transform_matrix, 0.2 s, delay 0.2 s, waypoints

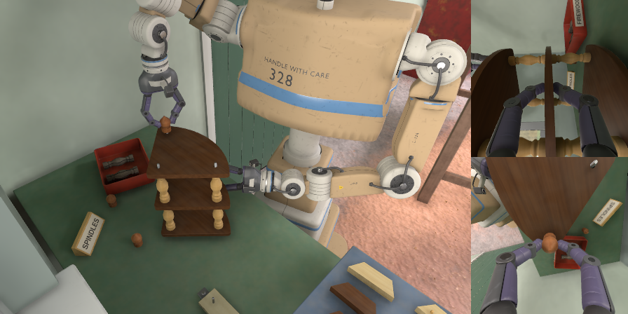R 316 -294 299, 0 0 -100, 81 -59 -1, 21, tips 0 -18 146, 0 19 146. L 303 -181 137, 36 -93 1, 0 0 -100, 6, tips 0 11 145, 0 -11 146. Base. Camera 870 202 802, -67 -35 -66, -46 89 0
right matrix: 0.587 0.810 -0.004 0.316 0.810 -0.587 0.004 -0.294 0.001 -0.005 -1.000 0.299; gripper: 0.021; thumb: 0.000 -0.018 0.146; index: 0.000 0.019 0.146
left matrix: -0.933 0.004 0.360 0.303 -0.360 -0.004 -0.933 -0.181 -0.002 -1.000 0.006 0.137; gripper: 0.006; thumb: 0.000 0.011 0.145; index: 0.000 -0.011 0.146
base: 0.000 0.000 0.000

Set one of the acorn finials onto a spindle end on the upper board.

right matrix: 0.990 0.143 0.000 0.316 0.143 -0.990 -0.001 -0.294 0.000 0.001 -1.000 0.297; gripper: 0.006; thumb: 0.000 0.001 0.138; index: 0.000 -0.010 0.133
left matrix: -0.938 0.005 0.347 0.302 -0.347 -0.003 -0.938 -0.181 -0.004 -1.000 0.005 0.137; gripper: 0.000; thumb: 0.000 -0.007 0.136; index: 0.000 0.015 0.132
